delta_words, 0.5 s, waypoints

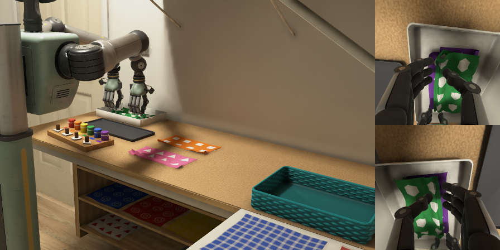R -221 534 2050, 2 100 3, -58 3 -81, 19, tips 0 -19 145, 23 17 147, 0 18 147, -23 17 147. L -363 535 2144, 2 100 3, 58 -4 81, 18, tips 0 19 145, 23 -17 147, 0 -17 147, -23 -17 147. Base. Camera 1373, 1 28 96, 100 -3 0

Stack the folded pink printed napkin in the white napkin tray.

R up 6 away 1 tipaway 0 close 1t500500500i500500500m500500500r500500500 L right 1 up 7 away 1 tipaway 0t500501500i500500500m500500500r500500500
